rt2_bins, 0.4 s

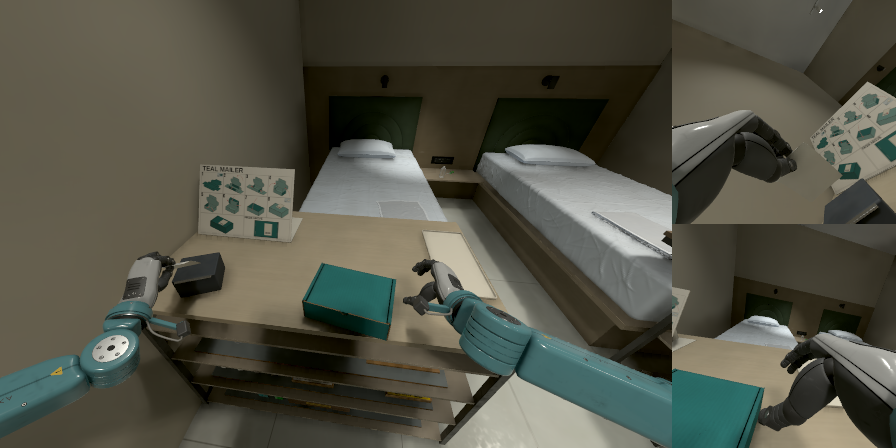R 525 -149 177, 48 40 -78, 86 -41 31, 68, tips 15 6 124, 21 88 125, 4 88 125. L 519 444 199, 81 30 -50, -47 -17 -87, 0, tips 15 -41 124, 21 -51 125, 4 -51 125. Base. Head 4 34. Camera 154 7 590, 83 6 -56, 7 -100 0

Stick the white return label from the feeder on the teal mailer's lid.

0 137 130 128 128 128 128 102 128 132 128 128 124 128 128 124 128 129 103 129 128 126 121 255 128 128 128 128 128 128 128 128 128 128 128 128 128 128
